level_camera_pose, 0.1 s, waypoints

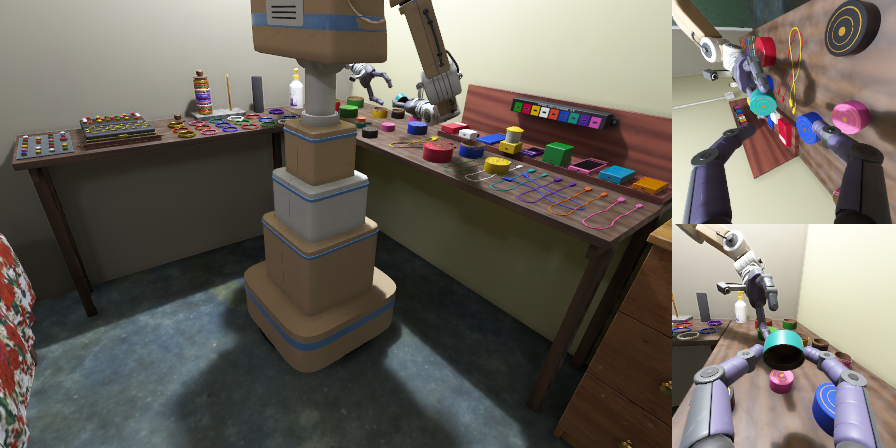R 263 270 1467, -34 0 94, 94 -4 33, 43, tips 0 -30 146, 0 29 147. L 205 259 1548, 62 48 -62, -28 87 40, 66, tips 0 42 146, 0 -41 146. Base. Camera 1142, 1 49 87, 100 -3 0
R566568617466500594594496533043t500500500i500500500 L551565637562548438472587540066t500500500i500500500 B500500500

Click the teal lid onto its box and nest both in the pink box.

R565567617467500594594496533028t500503500i500494499 L560564629561534428488593534066t500501500i500499500
